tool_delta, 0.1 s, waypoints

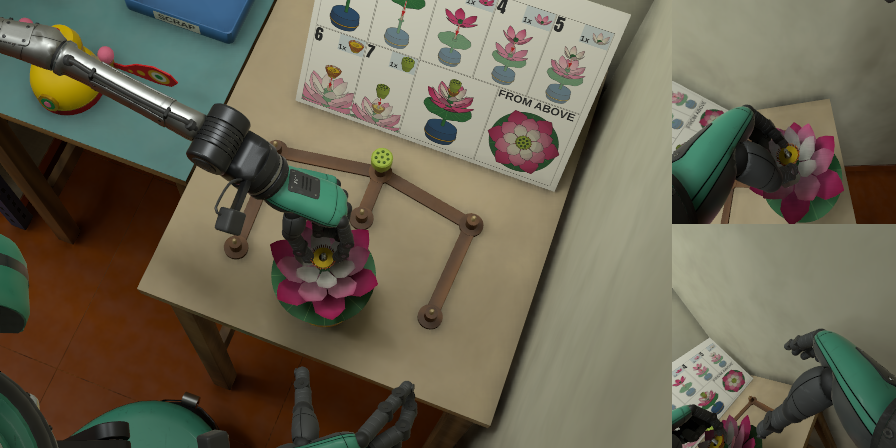R 25 1044 212, 27 45 85, 96 -18 -20, 96, tips 15 -12 123, 21 106 124, 4 106 125, -13 107 122, -28 104 102. L -10 1158 402, 7 94 -33, -100 7 0, 11, tips 15 -29 124, 15 -65 125, 7 -45 63, -10 -43 56, -22 -42 51. Base. Camera 1343, 1 93 36, 100 -1 0

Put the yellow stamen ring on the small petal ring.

R500500500498500499500t500500500i500500500r500500500 L500500499500500500499t500500500i500499500m500500500r500500500l500500500 B501500500
